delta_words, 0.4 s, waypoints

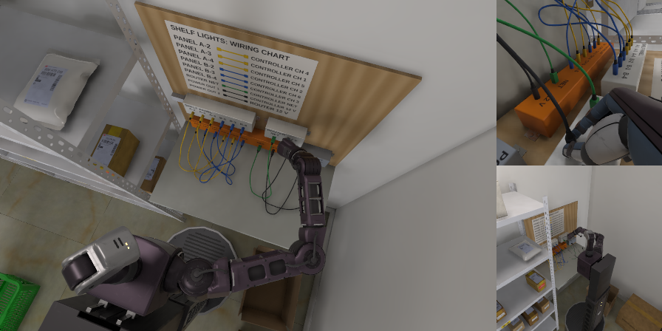R 165 909 392, 37 70 61, -92 17 37, 1, tips 13 29 105, 14 48 106, 6 38 53, -9 37 47, -19 35 43. Base. Camera 1977, 1 94 33, 100 -1 0

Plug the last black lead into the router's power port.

R right 0 open 8t500492500i500508500m500500501r500500501l500500500 B500500500
